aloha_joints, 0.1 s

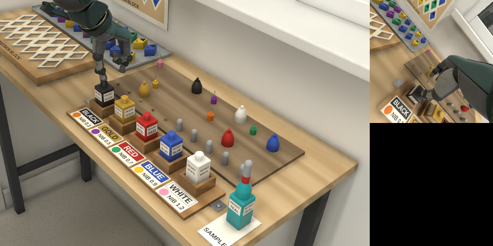R joints -19 51 108 -13 0, 577 192 96, -4 -1 -100, 95 32 -4, 26, tips 14 18 124, 15 75 125, 6 43 74. Torso joints 757. Camera 208 -632 606, 46 67 -58, 84 -53 6
[-0.328, 0.890, 1.883, -0.230, 0.000, 0.27, 0.014, 0.018, 0.124, 0.015, 0.075, 0.125, 0.006, 0.043, 0.074, 0.757]

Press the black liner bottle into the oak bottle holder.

[-0.320, 0.864, 1.920, -0.273, -0.006, 0.25, 0.017, 0.020, 0.125, 0.015, 0.075, 0.125, 0.006, 0.044, 0.074, 0.756]
